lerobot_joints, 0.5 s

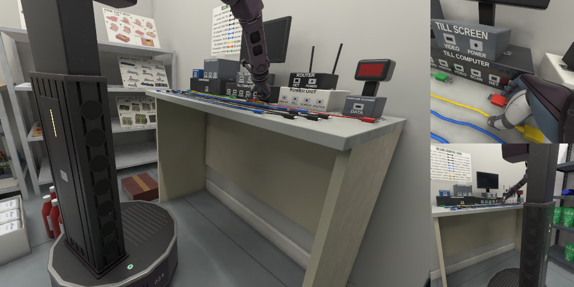R joints 13 65 -51 74 -47 7 160, 447 -393 862, 21 48 -85, 92 -39 0, 30, tips 13 9 105, 13 69 106, 6 36 62, -8 34 55, -18 33 50. Torso joints 811. Base. Camera -394 -733 939, 81 51 -31, 55 -84 6
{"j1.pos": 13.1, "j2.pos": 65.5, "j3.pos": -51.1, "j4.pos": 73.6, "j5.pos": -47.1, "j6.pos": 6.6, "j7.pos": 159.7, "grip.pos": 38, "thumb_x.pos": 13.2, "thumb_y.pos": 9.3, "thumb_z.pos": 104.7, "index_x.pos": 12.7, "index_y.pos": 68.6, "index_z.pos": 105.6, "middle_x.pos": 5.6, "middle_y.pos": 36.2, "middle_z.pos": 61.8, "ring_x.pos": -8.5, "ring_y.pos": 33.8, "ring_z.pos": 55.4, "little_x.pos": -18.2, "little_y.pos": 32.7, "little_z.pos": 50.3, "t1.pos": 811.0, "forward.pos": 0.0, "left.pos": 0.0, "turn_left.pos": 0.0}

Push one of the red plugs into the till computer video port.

{"j1.pos": 13.9, "j2.pos": 65.5, "j3.pos": -52.4, "j4.pos": 73.2, "j5.pos": -44.0, "j6.pos": 6.6, "j7.pos": 157.0, "grip.pos": 24, "thumb_x.pos": 12.7, "thumb_y.pos": 16.0, "thumb_z.pos": 104.9, "index_x.pos": 12.8, "index_y.pos": 59.8, "index_z.pos": 105.7, "middle_x.pos": 5.6, "middle_y.pos": 36.2, "middle_z.pos": 61.9, "ring_x.pos": -8.5, "ring_y.pos": 33.8, "ring_z.pos": 55.4, "little_x.pos": -18.0, "little_y.pos": 32.6, "little_z.pos": 50.4, "t1.pos": 811.4, "forward.pos": 0.0, "left.pos": 0.1, "turn_left.pos": 0.0}
